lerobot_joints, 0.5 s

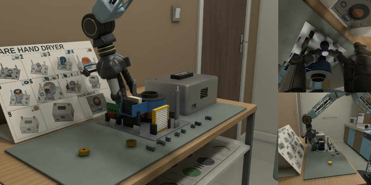R joints -5 48 0 83 -13 60 61, 785 20 63, -16 -21 -96, 68 -73 4, 18, tips 0 -20 174, 30 99 175, 0 21 177, -30 95 176. Torso joints 521. Camera 14 625 339, 73 -64 -24, -66 -75 -1
{"j1.pos": -5.5, "j2.pos": 48.1, "j3.pos": 0.5, "j4.pos": 83.4, "j5.pos": -13.3, "j6.pos": 60.1, "j7.pos": 61.0, "grip.pos": 12, "thumb_x.pos": 0.0, "thumb_y.pos": -20.2, "thumb_z.pos": 174.0, "index_x.pos": 30.3, "index_y.pos": 99.2, "index_z.pos": 174.9, "middle_x.pos": 0.0, "middle_y.pos": 21.0, "middle_z.pos": 176.9, "ring_x.pos": -30.3, "ring_y.pos": 95.1, "ring_z.pos": 176.4, "t1.pos": 520.9}

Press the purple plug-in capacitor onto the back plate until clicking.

{"j1.pos": -5.5, "j2.pos": 47.8, "j3.pos": 0.5, "j4.pos": 83.5, "j5.pos": -13.2, "j6.pos": 60.3, "j7.pos": 60.9, "grip.pos": 8, "thumb_x.pos": 0.0, "thumb_y.pos": -20.5, "thumb_z.pos": 174.3, "index_x.pos": 30.3, "index_y.pos": 99.0, "index_z.pos": 175.1, "middle_x.pos": 0.0, "middle_y.pos": 20.4, "middle_z.pos": 177.6, "ring_x.pos": -30.3, "ring_y.pos": 94.7, "ring_z.pos": 176.6, "t1.pos": 521.0}
